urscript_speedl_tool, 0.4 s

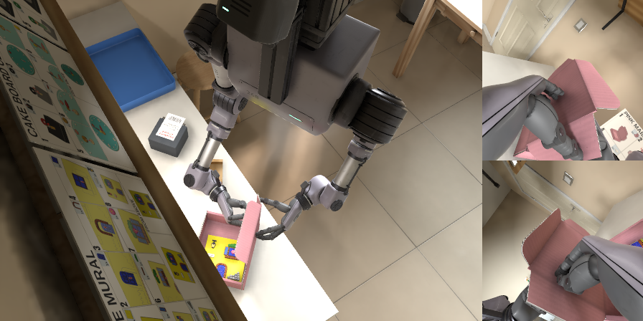R 77 1377 588, 98 -5 -18, -18 3 -98, 0, tips 13 42 123, 21 50 125, 5 50 124, -11 51 122, -29 52 109. L 95 1379 579, -98 19 10, 6 -18 98, 96, tips 14 13 122, 26 -105 125, 5 -106 126, -16 -106 122, -40 -102 103. Base. Camera 1566, 2 87 50, 100 -2 0

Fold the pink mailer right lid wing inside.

speedl(in_tool([0.000, -0.001, 0.007, 0.00, 0.00, 0.00]), a=5) # right
rq_move(255) # right
set_thumb([0.000, 0.000, 0.000]) # right
set_index([0.000, 0.001, 0.003]) # right
set_middle([0.000, 0.000, 0.000]) # right
set_ring([0.000, 0.000, 0.000]) # right
set_little([0.000, 0.000, 0.000]) # right
speedl(in_tool([0.002, -0.007, 0.009, 0.19, 0.04, -0.06]), a=5) # left
rq_move(1) # left
set_thumb([0.000, 0.000, 0.000]) # left
set_index([-0.001, -0.002, 0.000]) # left
set_middle([0.000, 0.000, 0.000]) # left
set_ring([0.000, 0.000, 0.000]) # left
set_little([0.000, 0.000, 0.000]) # left
set_base([0.000, 0.000, 0.000])
